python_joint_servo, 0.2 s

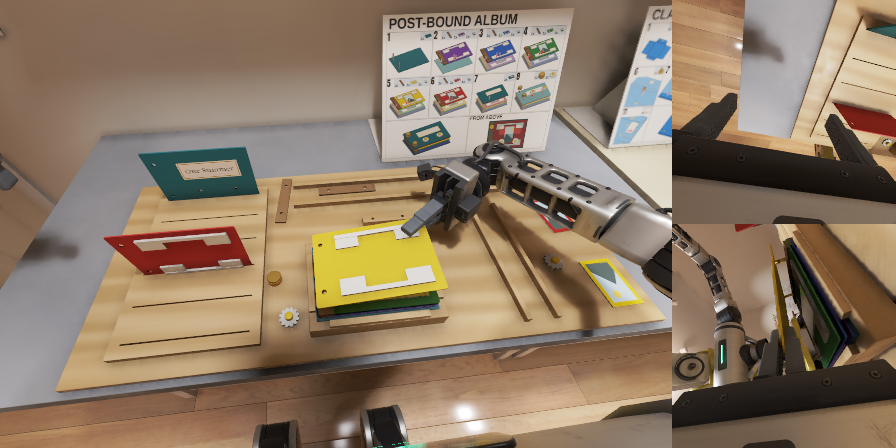R joints 44 45 -58 73 -37 99 -9, 367 -158 105, -53 84 -11, 0 -13 -99, 5. L joints 106 72 -97 89 -85 99 16, 434 435 215, 0 0 -100, -1 -100 0, 110. Torso joints 398. Base. Head -7 52. Camera 115 -9 464, 61 -8 -79, -12 -99 0
right.servo_j([0.768, 0.783, -1.011, 1.272, -0.650, 1.725, -0.162])
right.gripper.move(0.005)
left.servo_j([1.847, 1.259, -1.687, 1.555, -1.485, 1.722, 0.284])
left.gripper.move(0.110)
torso.move(0.398)
base.move(0.000, 0.000, 0.000)
head.move(-0.123, 0.905)

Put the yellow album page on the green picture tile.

right.servo_j([0.763, 0.778, -1.014, 1.262, -0.656, 1.726, -0.172])
right.gripper.move(0.000)
